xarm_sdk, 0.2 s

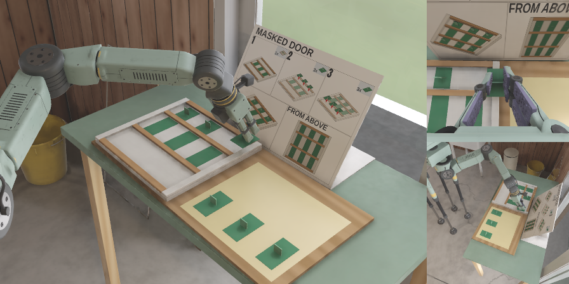R 877 125 100, 49 12 -87, 22 -98 -1, 21. Camera 273 -821 854, 39 72 -58, 88 -48 -1
arm.set_servo_cartesian([876.9, 125.0, 99.8, -179.6, -30.0, 12.5])
arm.set_gripper_position(149)

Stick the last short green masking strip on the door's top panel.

arm.set_servo_cartesian([872.7, 169.6, 85.8, -179.7, -30.1, 12.7])
arm.set_gripper_position(0)
